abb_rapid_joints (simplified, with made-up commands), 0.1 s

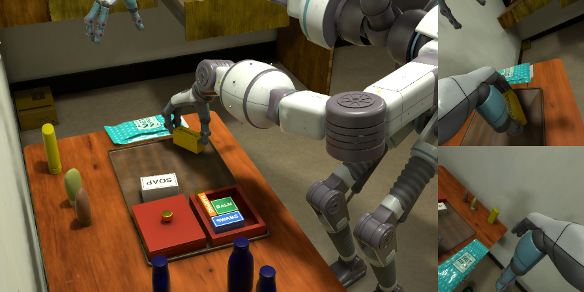R joints 35 87 25 112 83 -79 22, 632 -543 291, 0 0 -100, 100 0 0, 119, tips 21 -14 152, 30 130 154, 6 130 155. L joints 128 15 -99 109 75 -47 24, 586 -256 71, 1 0 -100, -24 97 0, 85, tips 22 -5 153, 30 -111 155, 6 -111 154. Torso joints 287. Base. Camera 1374 920 972, -50 -66 -56, -80 61 0
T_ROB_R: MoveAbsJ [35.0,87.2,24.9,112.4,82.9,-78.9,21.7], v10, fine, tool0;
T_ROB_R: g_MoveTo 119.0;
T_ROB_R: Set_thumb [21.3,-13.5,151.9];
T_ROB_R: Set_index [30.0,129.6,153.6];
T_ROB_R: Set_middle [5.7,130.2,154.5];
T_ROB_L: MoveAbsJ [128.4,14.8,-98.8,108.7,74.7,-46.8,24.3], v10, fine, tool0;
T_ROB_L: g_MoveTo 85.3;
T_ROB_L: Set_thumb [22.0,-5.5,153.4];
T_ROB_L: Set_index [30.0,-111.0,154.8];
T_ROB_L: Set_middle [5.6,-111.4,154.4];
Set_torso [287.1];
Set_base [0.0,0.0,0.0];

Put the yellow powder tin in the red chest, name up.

T_ROB_R: MoveAbsJ [34.9,87.4,24.8,112.4,83.0,-78.8,21.8], v10, fine, tool0;
T_ROB_L: MoveAbsJ [130.9,17.7,-97.3,110.2,80.0,-47.1,20.5], v300, fine, tool0;
T_ROB_L: g_MoveTo 70.5;
T_ROB_L: Set_thumb [22.7,-27.8,152.3];
T_ROB_L: Set_index [29.8,-96.3,155.0];
T_ROB_L: Set_middle [5.6,-102.7,153.6];
Set_base [-0.1,0.0,0.0];
